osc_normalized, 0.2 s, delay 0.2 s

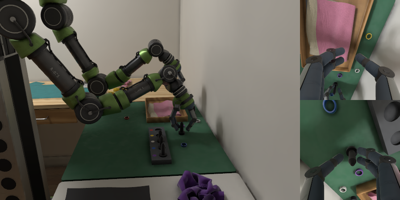R 640 -73 35, 0 0 -100, -92 39 0, 28, tips 0 -22 146, 12 23 147, -12 22 147. L 640 193 127, 12 0 -99, 98 16 12, 23, tips 0 20 145, 12 -19 146, -12 -20 146. Base. Camera 465 -1064 509, 3 94 -33, 100 -4 -2

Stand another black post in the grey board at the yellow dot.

[0.000, 0.000, 0.000, 0.000, 0.000, 0.000, 0.82, 0.000, 0.021, 0.000, 0.000, -0.017, -0.001, 0.000, -0.023, 0.000, 0.000, 0.000, 0.000, 0.000, 0.000, 0.000, 0.63, 0.000, 0.000, 0.000, 0.000, 0.000, 0.000, 0.000, 0.000, 0.000, 0.000, 0.000, 0.000]
